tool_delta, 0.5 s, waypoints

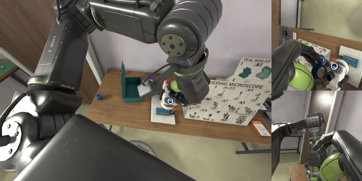R 250 115 60, -71 71 -4, -58 -54 61, 46, tips 15 16 124, 24 77 126, 7 77 125, -10 40 66, -21 39 59. L 142 261 182, 1 86 52, -74 -34 58, 30, tips 16 -21 125, 24 -65 125, 6 -66 125, -10 -42 56, -22 -41 51. Base. Head 26 53. Camera 663, 0 80 60, 100 0 0

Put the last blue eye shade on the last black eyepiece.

R500501500500500500501t500500500i500501500m500501500r500500500l500500500 L509466574499491518485t500481496i499508498m500510496r500499500l501501501 B500500500 E499500
